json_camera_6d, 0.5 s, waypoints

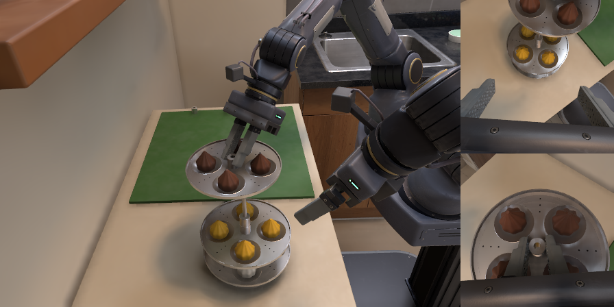R 6 7 697, -41 90 12, -67 -39 63, 21. L 145 61 547, -38 47 79, 65 -47 59, 110. Base. Camera 659, -6 -81 -58
{"right": {"position": [0.006, 0.007, 0.697], "rotation": [-0.615, -0.176, -0.769, -0.672, -0.394, 0.628], "gripper": 0.021}, "left": {"position": [0.145, 0.061, 0.547], "rotation": [-0.655, -0.745, 0.129, 0.652, -0.470, 0.595], "gripper": 0.110}, "base": [0.000, 0.000, 0.000]}

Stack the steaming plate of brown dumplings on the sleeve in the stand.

{"right": {"position": [0.022, 0.035, 0.663], "rotation": [-0.543, -0.144, -0.828, -0.760, -0.335, 0.557], "gripper": 0.001}, "left": {"position": [0.145, 0.061, 0.548], "rotation": [-0.655, -0.745, 0.128, 0.652, -0.471, 0.594], "gripper": 0.110}, "base": [0.000, 0.000, 0.000]}
